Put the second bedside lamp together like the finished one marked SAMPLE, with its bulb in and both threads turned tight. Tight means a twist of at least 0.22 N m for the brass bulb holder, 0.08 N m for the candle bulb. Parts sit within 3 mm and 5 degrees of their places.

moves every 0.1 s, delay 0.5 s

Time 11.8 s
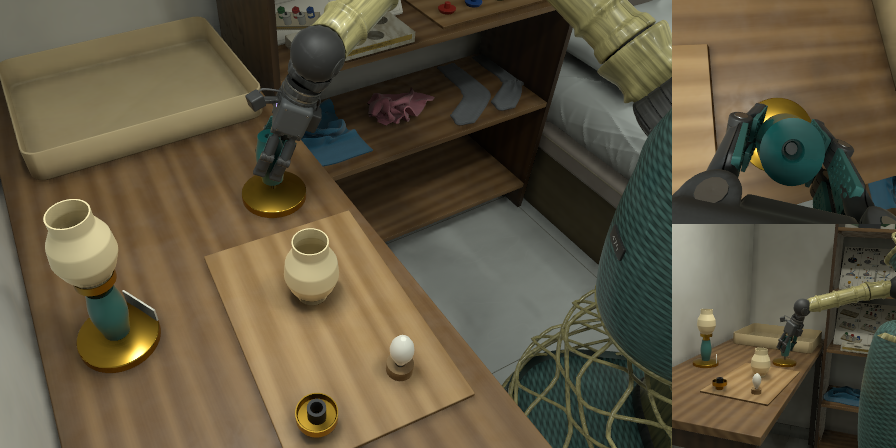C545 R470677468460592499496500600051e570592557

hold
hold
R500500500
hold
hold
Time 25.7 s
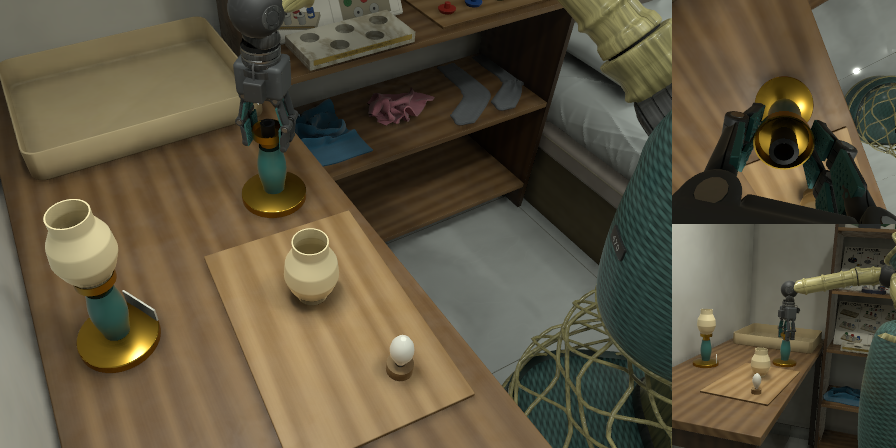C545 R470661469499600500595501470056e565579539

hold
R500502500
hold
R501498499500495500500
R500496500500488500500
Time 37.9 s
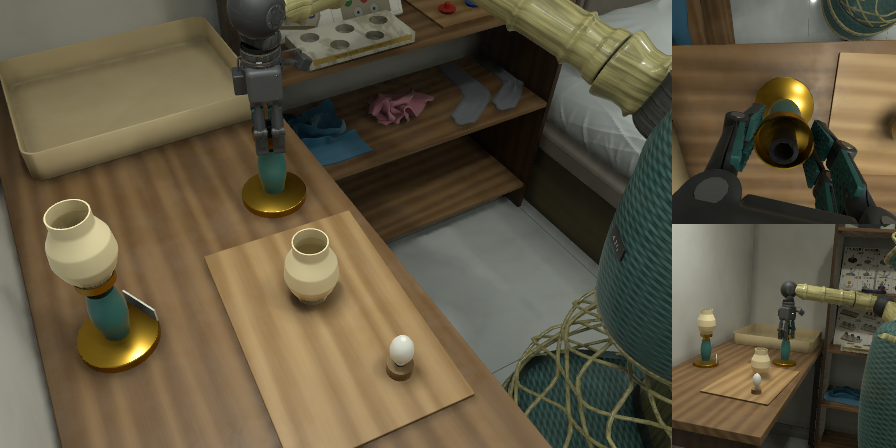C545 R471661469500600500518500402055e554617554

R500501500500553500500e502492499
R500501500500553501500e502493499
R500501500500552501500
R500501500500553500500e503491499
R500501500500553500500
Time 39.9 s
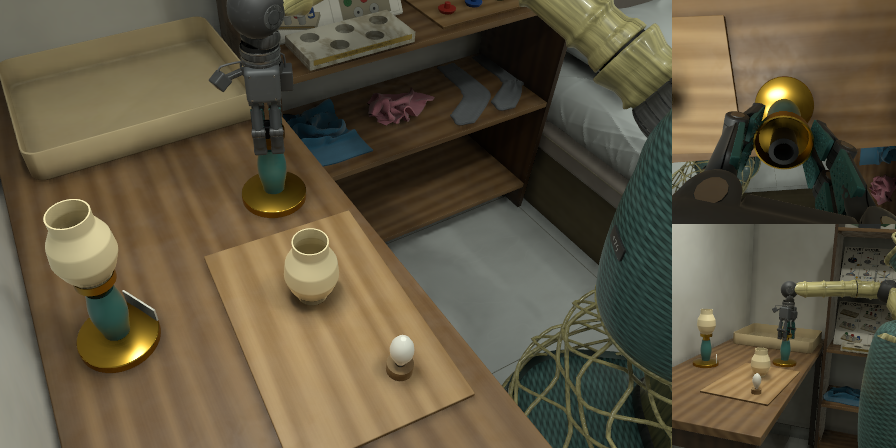C545 R470661469500600499499501600055e560597549

R501500500501553499500e504482488
R501500499501554499500e503483487
R501500500501549499500
R501500500501536499500e502487489
R501500500501522499500
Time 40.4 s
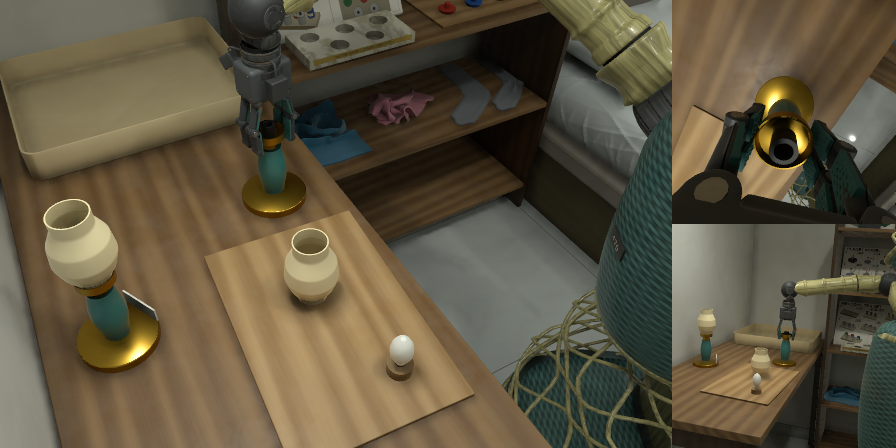C545 R470661469499600499588501548055e563587545

hold
R501500500500502499500
hold
hold
R501500500500500499517
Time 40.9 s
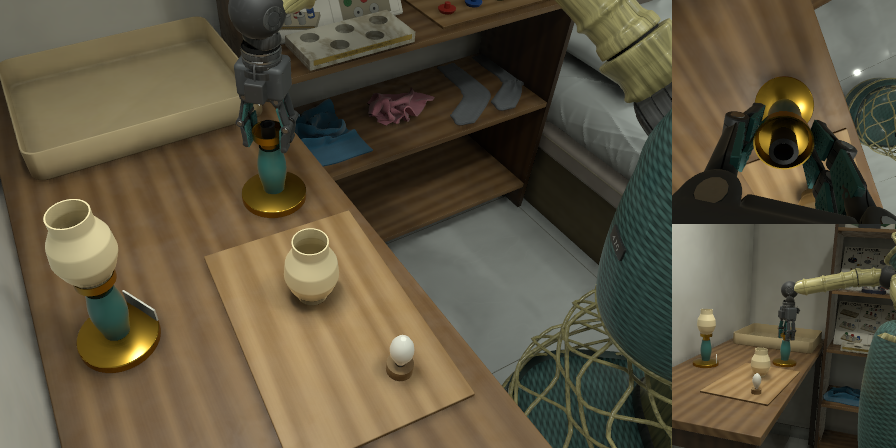C545 R470661469499600500595501468055e565579539

hold
hold
hold
R500499499500496500500
R499499499500489500500
R499499500500478500500e497510506
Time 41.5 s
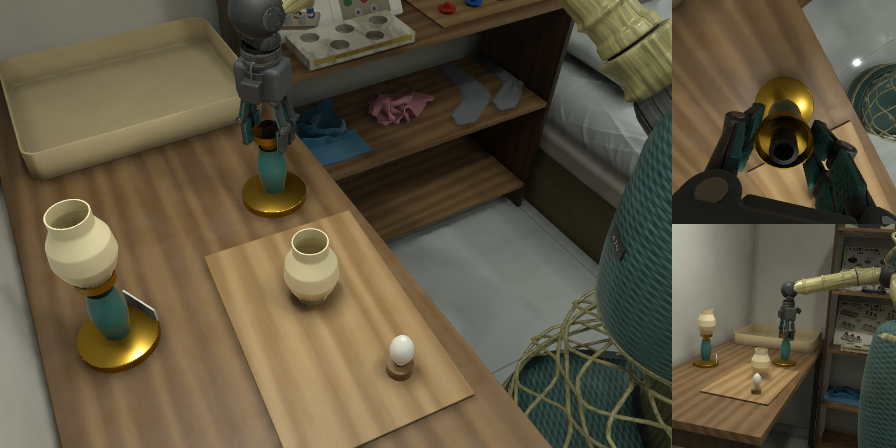C545 R471661469499600500593501463060e565579539

R500500500500462500500
R500501501500450500500e494519512
R500500499500446500500
R500500499500447499500e494519510
R500500499500448499500
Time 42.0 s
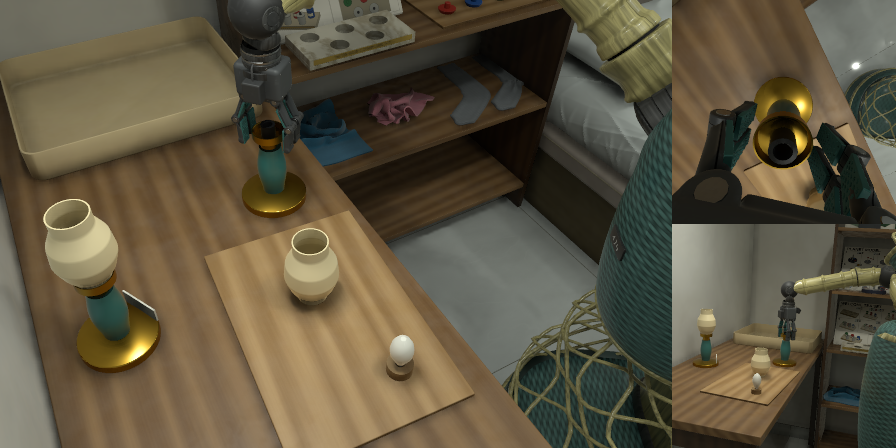C545 R470661469500600500597500474072e565581540

R500500500500448500500e495517509
R500500500500447500500
R501500500500447500500e496516508
R500500499500447500500
R500500499500448499500e495516506
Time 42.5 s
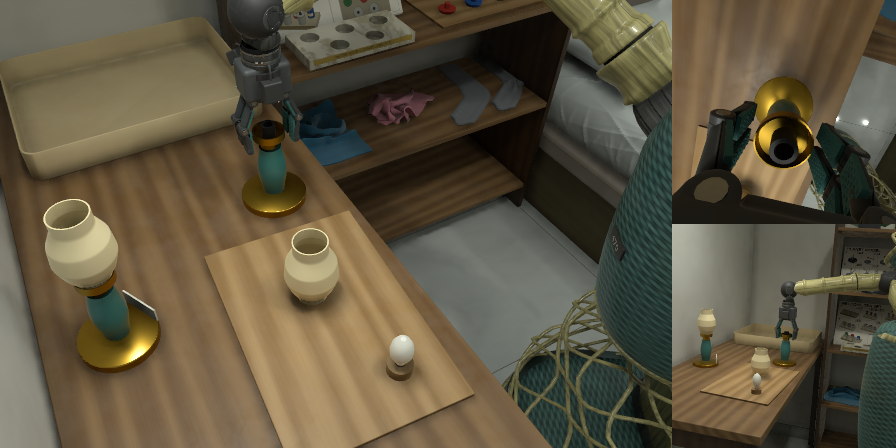C545 R470661469500600500579500561072e562590546

R500500499500448499500
R500500500500447500500e497514506
R500500500500447500500
R501500500500448500500e496514504
R500500499500448500500
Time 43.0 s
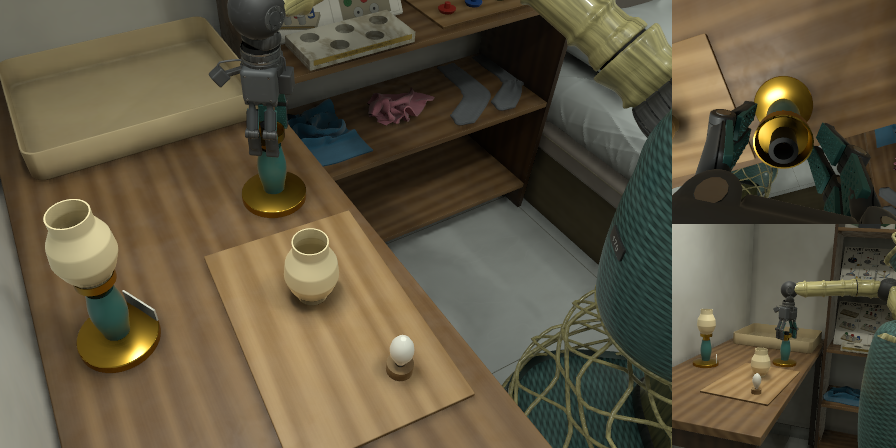C545 R470661469500600500492500600072e559598550

R500500499500447499500e496513503
R500499499500447499500
R500500500500448500500e497512503
R501500500499448500500
R501501500500447500500e497512503
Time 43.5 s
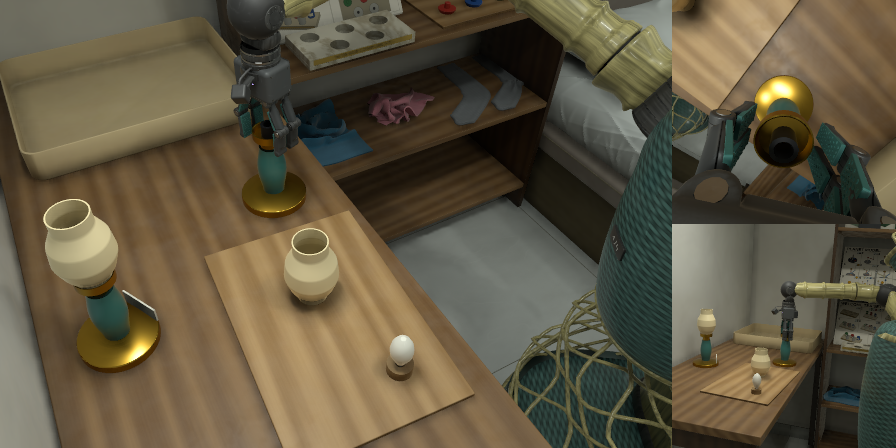C545 R471661469500600500418500557072e558604552

R500499499500447500500
R500500499500448499500e496511501
R500499500500448500500
R500500500500447500500e497511502
R500500499500451500500
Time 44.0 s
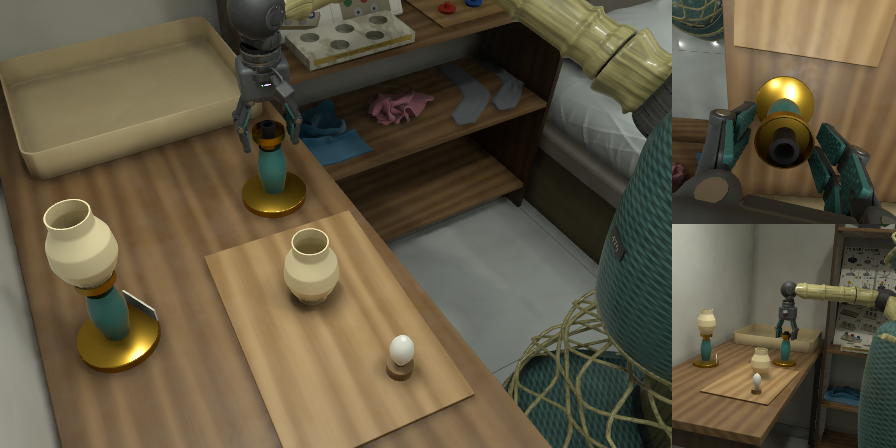C545 R471661469500600500411500454072e556611553

R500500499500464500500
R500500500500478500500e498506500
R500500500500490500500
hold
R500499499
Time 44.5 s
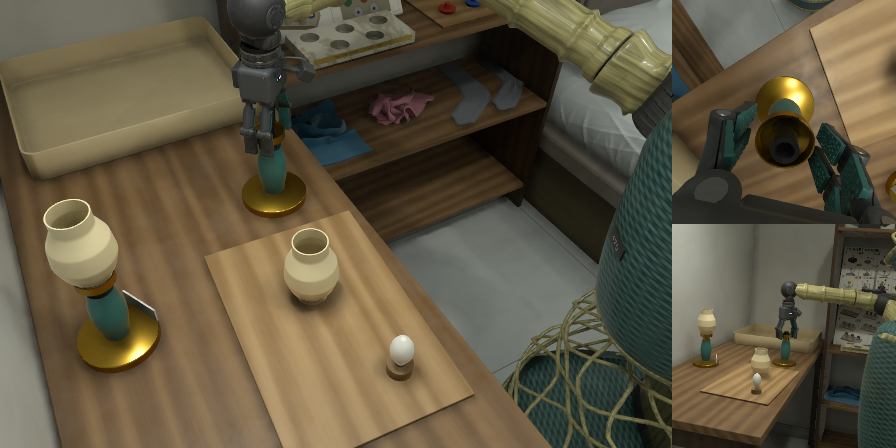C545 R471661469500600500490500401072e554616554

R501499499500501500460
R501500499500500500460
R500500500500500500460
R500500500500500500490
R500500500500503500490
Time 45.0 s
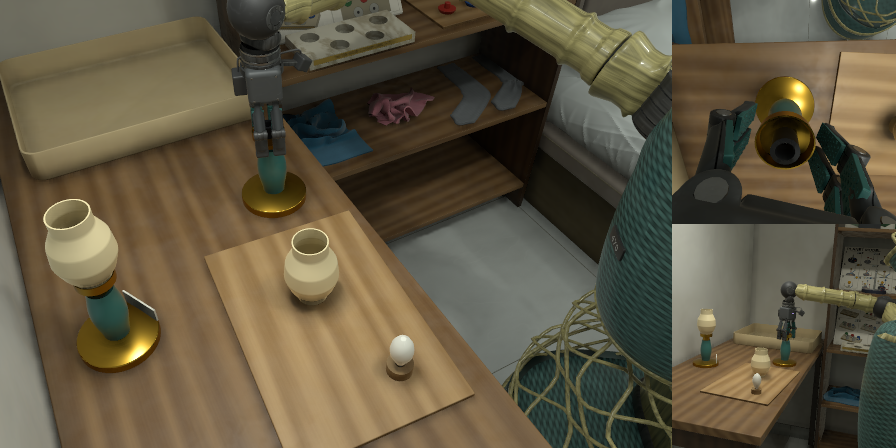C545 R470661469500600500518500402072e554618554

R500501500500510500490
R500501500500520500500
R500501500500535500500e501495499
R500501500500547500500
R500501500500552500500e502492499
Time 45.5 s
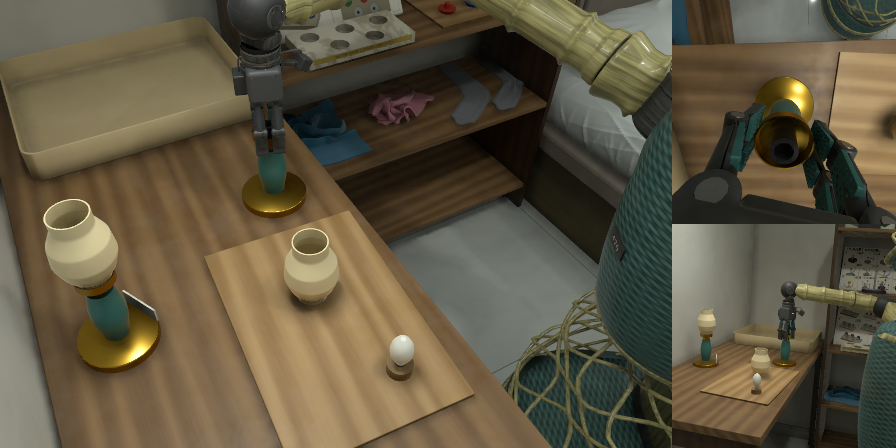C545 R471661469500600500518500402055e554618554

R500501500500553500500
R500501500500553500500e502492498
R500501500500553500500
R500501500500553500500e502491498
R500501500501553500500
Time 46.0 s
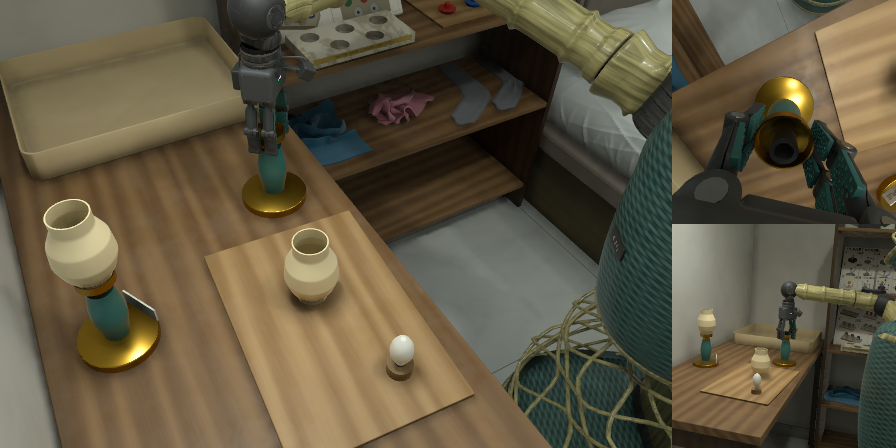C545 R471661469500600500460500408055e555614554

R500501500501553500500e503490498
R500501500501553500500
R501501500501552500500e503489497
R501501500501552500500
R501501500501553500500e503490497
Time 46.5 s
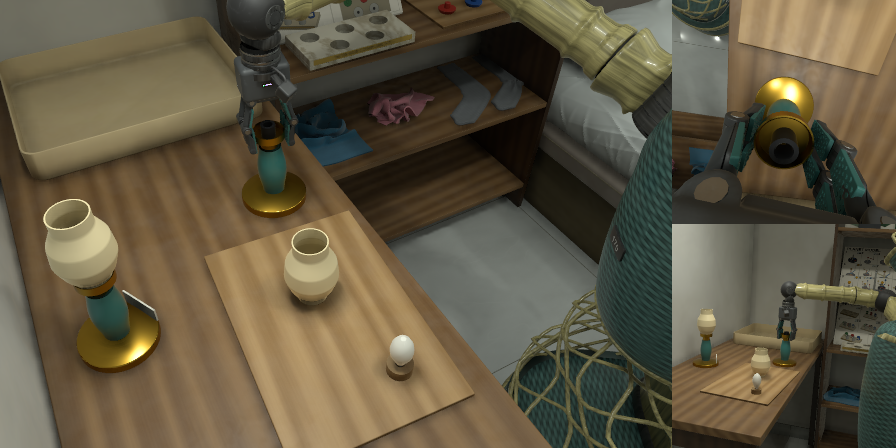C545 R470661469500600500401500484055e557608553

R501501500501553500500
R501501500501552500500e504486495
R501501500501552500500e504486495
R501501500501553500500
R501501500501553500500e504485494
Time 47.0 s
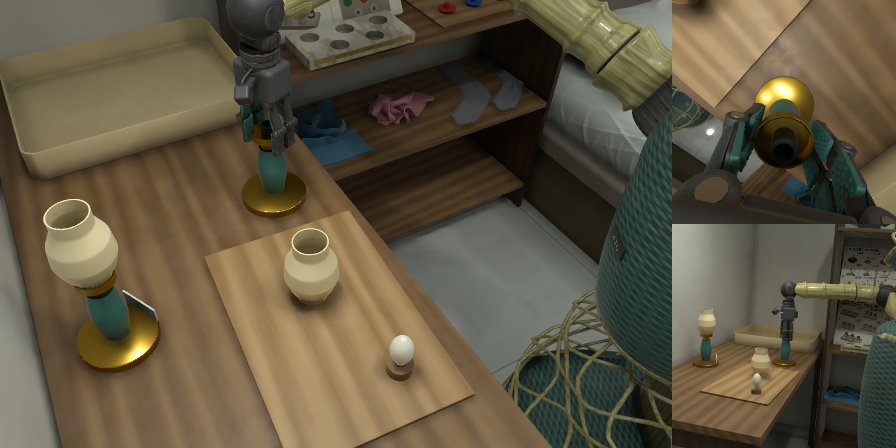C545 R470661469500600500432500573055e558602551

R501501500501553500500
R501501500501553500500e504485492
R501501500501552500500
R501501500501552499500e504484491
R501501500501553499500e504484490
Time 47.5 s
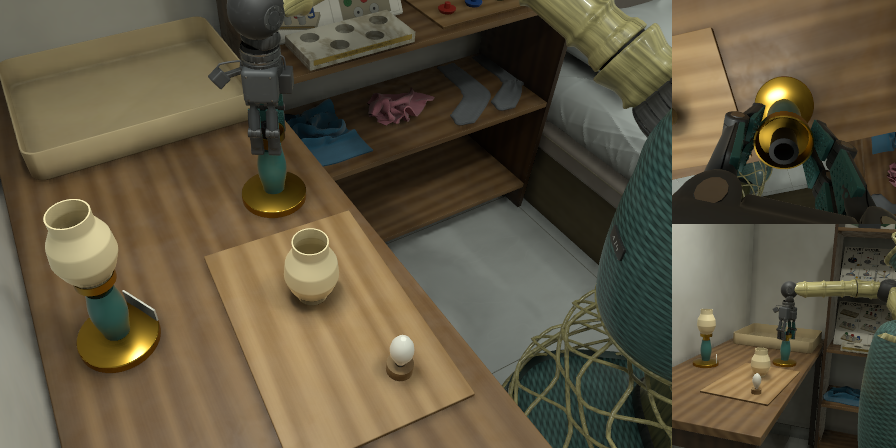C545 R470661469500600499524501597055e561595548

R501501500501554499500e504483488
R501501500501551499500
R501501500501539499500e503486490
R501501500501525499500
R501501500500511499500
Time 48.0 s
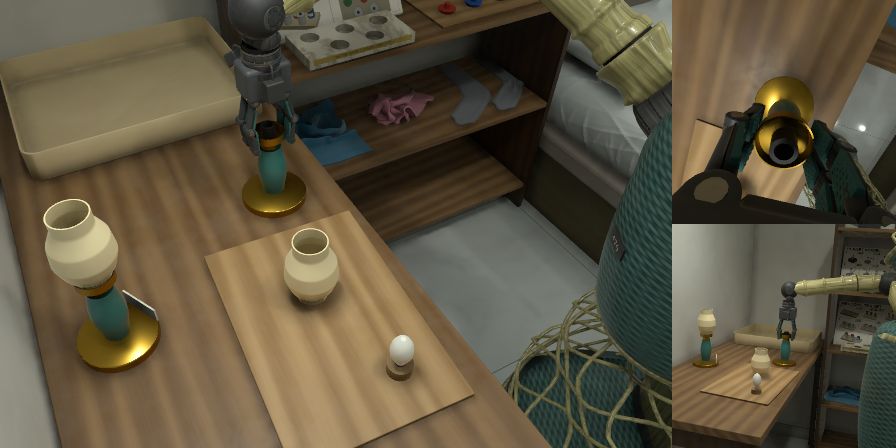C545 R470662469499600499594501533055e563586544

R501501500500503499500
hold
hold
R501501500500500499517
hold
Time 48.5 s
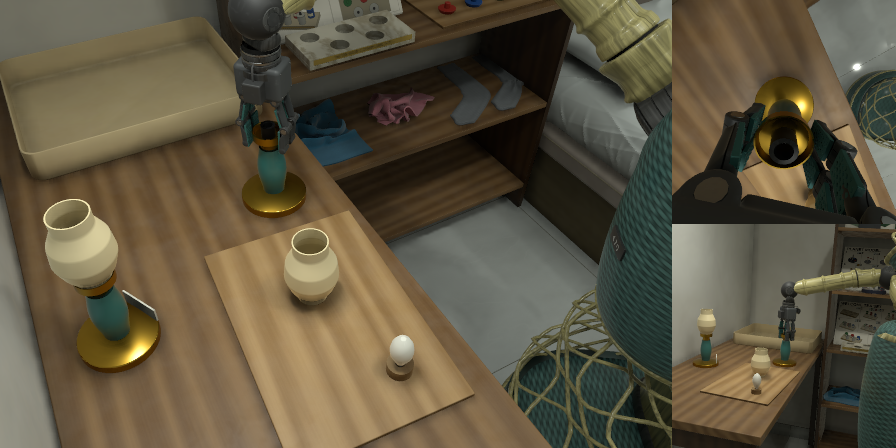C545 R470662469499600500593501464055e565580540

hold
hold
R500499499500497500500
R500499499500490500500
R500499500500481500500e497508505
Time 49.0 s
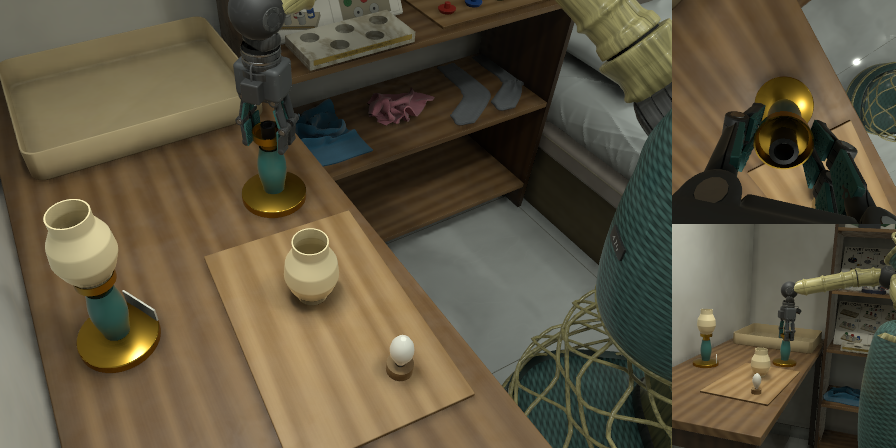C545 R471662469500600500593500462069e565580540

R499499500500465500500
R499499500500452500500e495518511
R500500499500447500500
R500500500500447500500e495519511
R500500500500447500500
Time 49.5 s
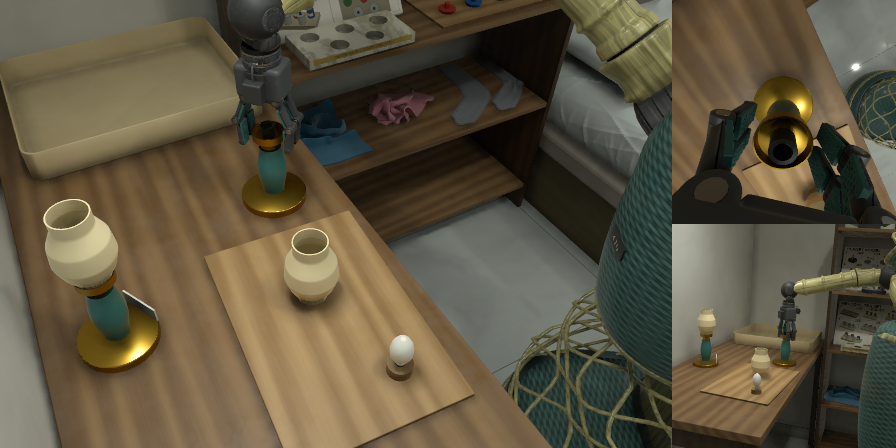C545 R471662469500600500597500477072e564581541

R501500500500447500500e495517509
R500500499500447500500
R500500499500448499500e495516506
R500500499500448499500
R500500500500447500500e496515506
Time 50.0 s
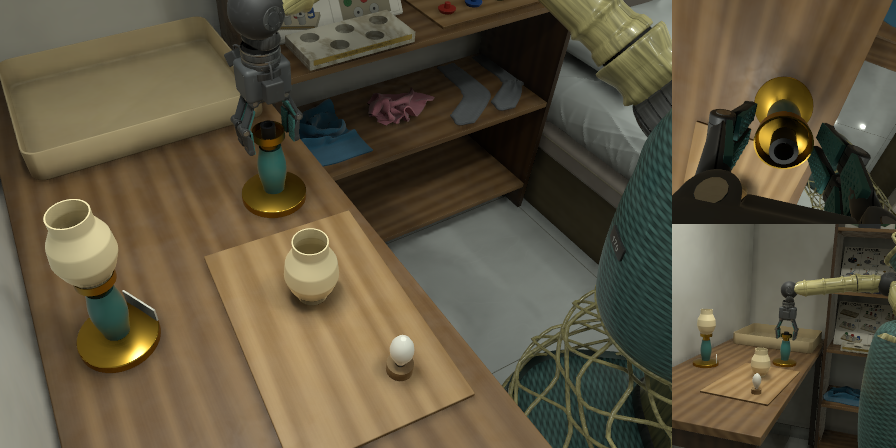C545 R470661469500600500575500566072e562590546

R500500500500447500500
R501500500500448500500e496515506
R500500499500448500500
R500500499500447500500e496513504
R500500499500447500500
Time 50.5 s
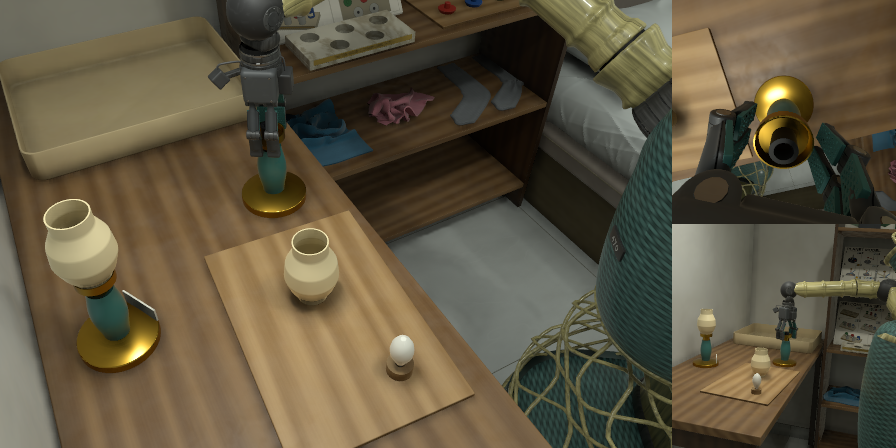C545 R470661469500600500486500599072e559599550

R500500499500448500500e496513503
R501500500500448499500
R500500500500447499500e497512503
R500500499500447500500
R500500500500448500500e497512503
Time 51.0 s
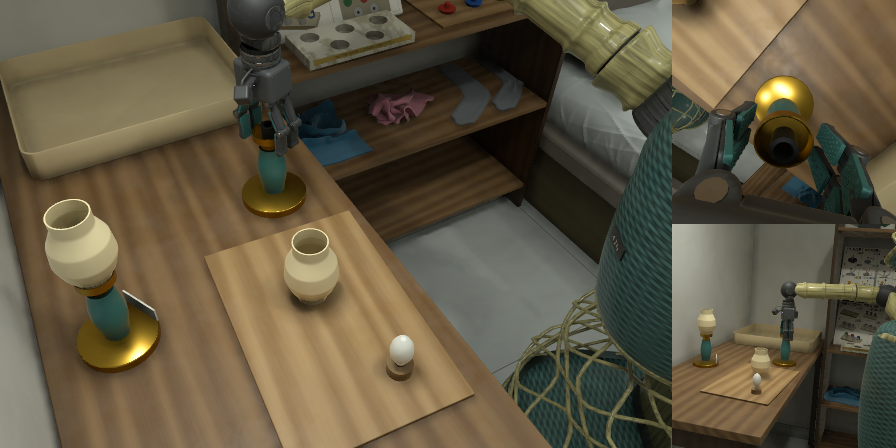C545 R470661469500600500414500551072e558604552

R500500500500448500500
R500500500499447500500e497511502
R501499499500447500500
R501500499500448500500e497511501
R500500499500450500500
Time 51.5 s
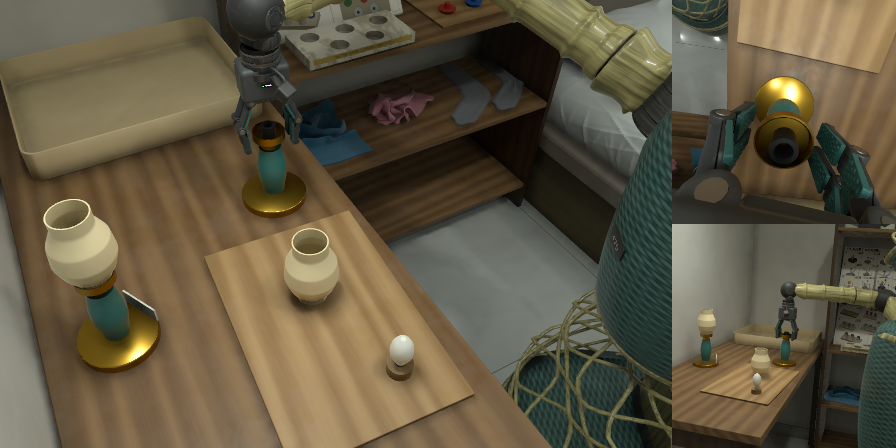C545 R470661469500600500414500448072e556611553

R499500500500461499500e497508500
R500499500500475500500
R500500499500488500500
hold
hold
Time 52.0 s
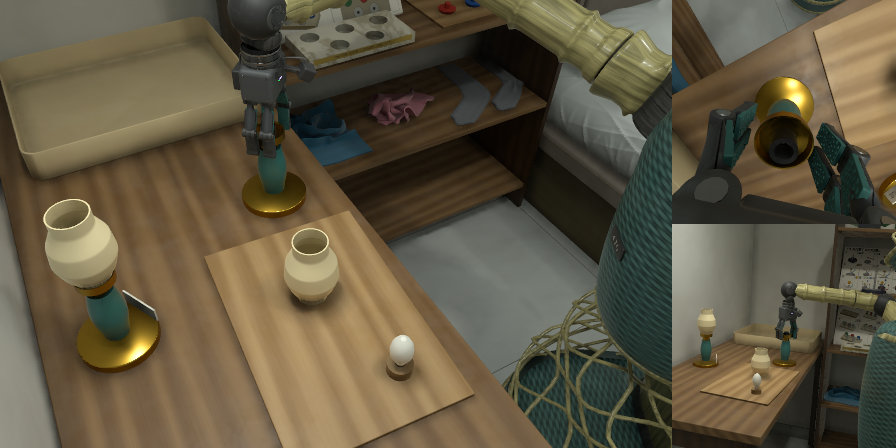C545 R471662469500600500486500401072e555616554

R500500499500500500460
R501500499500500500460
R501500500500500500460
R500500500500500500460
R500500500500502500490
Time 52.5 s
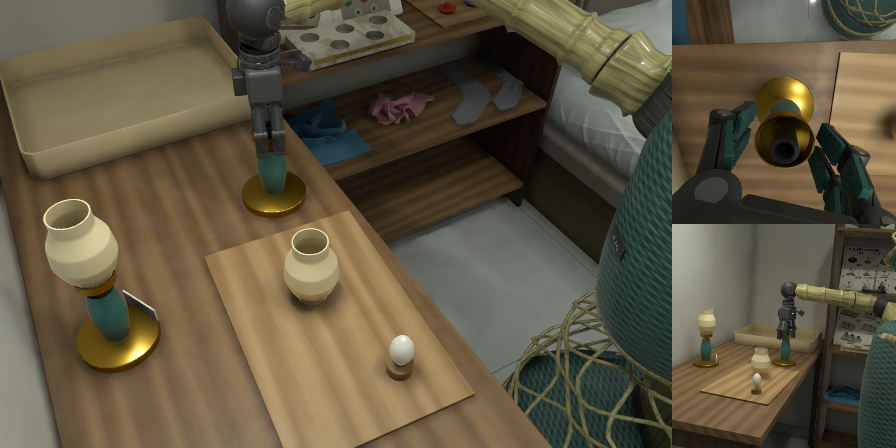C545 R470662469500600500518500402072e554618554

R500501500500508500490
R500503500500517500490e500500500
R500503500500532500500
R500503500500546500500e502495500
R500503500500552500500
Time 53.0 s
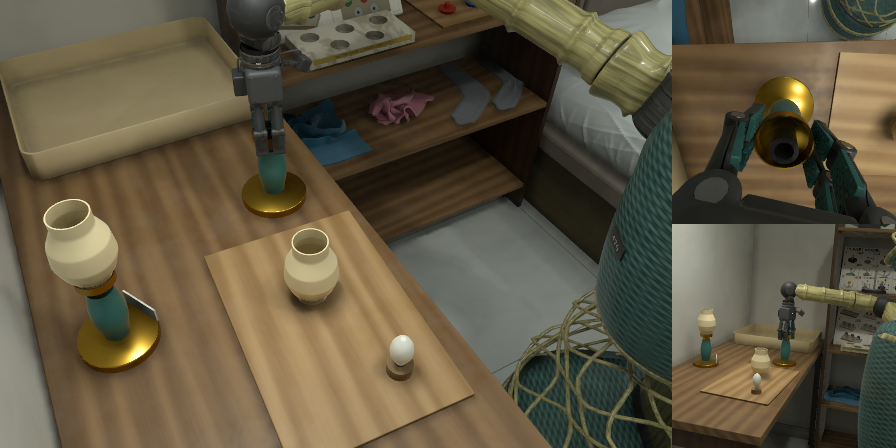C545 R470662469500600500517500402055e554618554

R500503500501552500500e502493499
R500503500501552500500
R500503500501552500500e502493499
R500503500501552500500
R500503500501553500500e503491498
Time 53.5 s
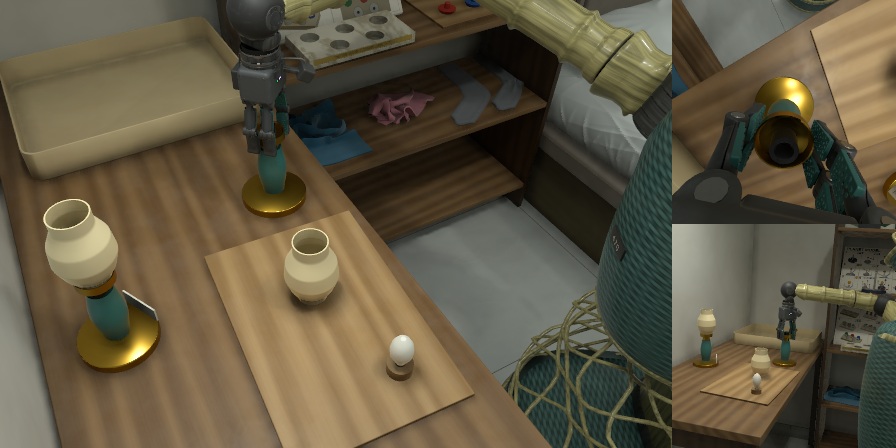C545 R470662469500600500464500407055e555616554

R500503500501553500500
R500503500500552500500e503490498
R501503500500552500500e502491498
R501503500501552500500
R501503500501552500500e503489497
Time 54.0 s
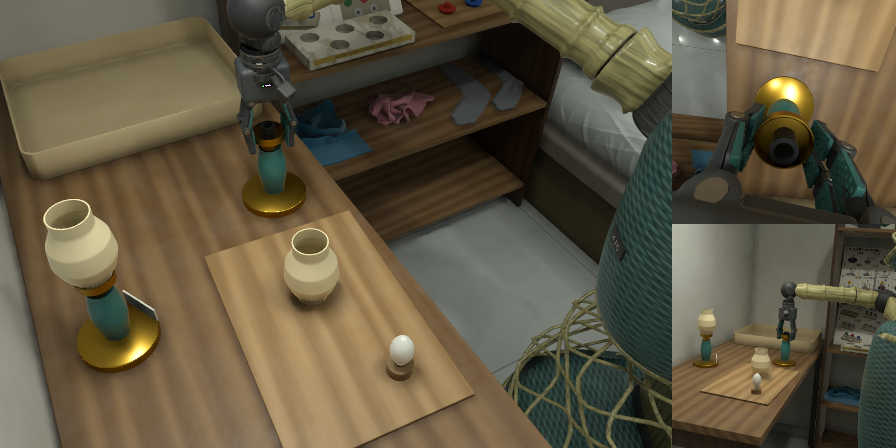C545 R470662469500600500401500487055e556610553

R501503500501552500500
R501503500501552500500e503489496
R501503500501552500500
R501503500501552500500e503487495
R501503500501553500500
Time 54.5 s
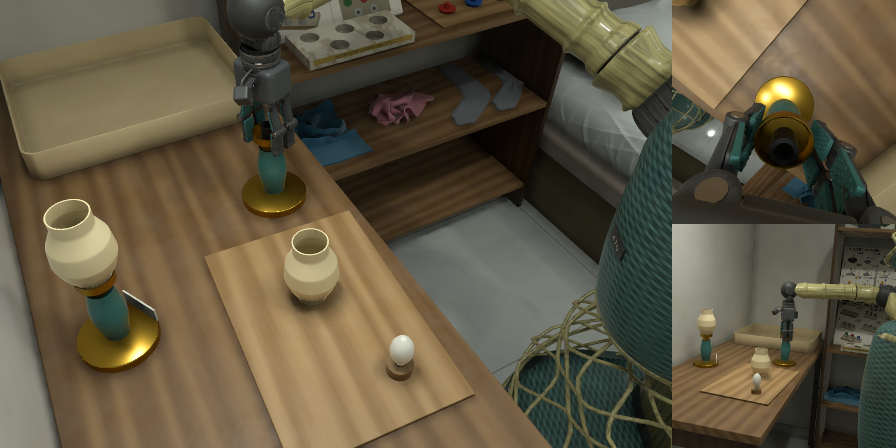C545 R470662469500600500433500574055e558604552

R501503500501553500500e503487494
R501503500501553500500
R501503500501554499500e504485492
R501503500501555499500e504485491
R501502500501552499500
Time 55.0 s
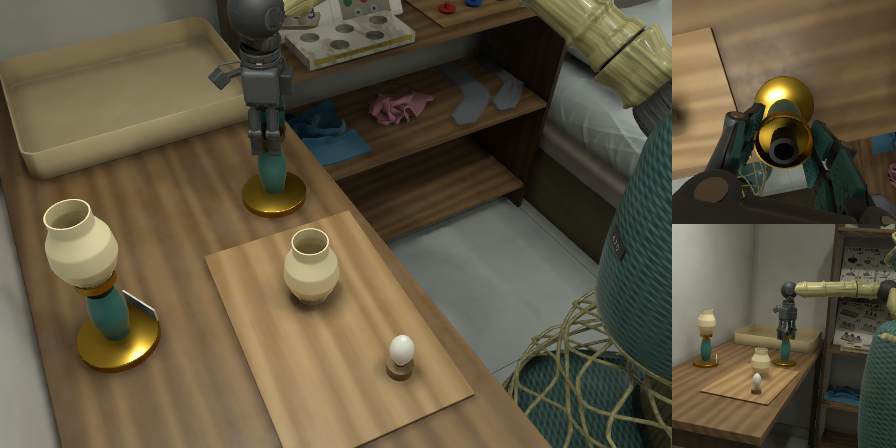C545 R470662469500600499524501597055e560596549

R501502500501539499500e503488493
R501502500501524499500
R501502500500512499500
R501502500500506499500
hold
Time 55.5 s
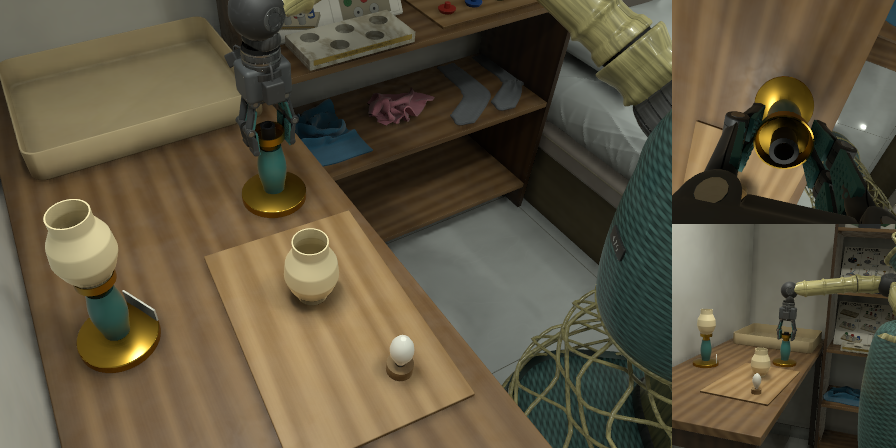C545 R470662469499600499594501533055e563588545

hold
R501502500500502500525
hold
hold
hold
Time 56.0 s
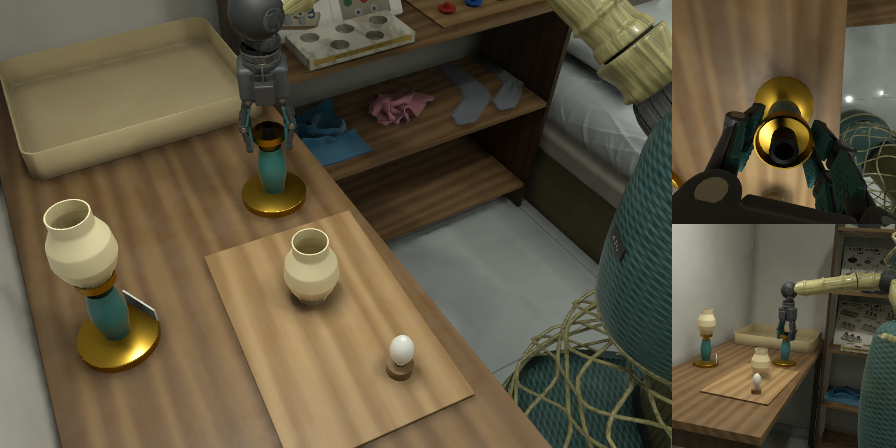C545 R470662469500600500599501513055e563586544

hold
hold
R500489500500493500500
R501477497500486500500e502497499
R507469486500478500500e501495497
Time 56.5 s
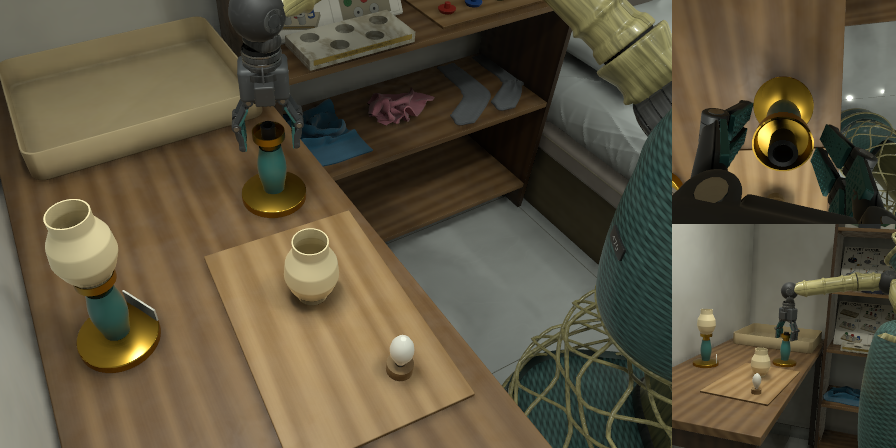C545 R471662469500600500599501511080e563586544

R514469474501471500478e499494493
R520477463501468500500e497494490
R524486456500468499500e494496487
R526493453500467499500e492497486
R526496452500467500500e490499484
R527498452500468500500e489500483
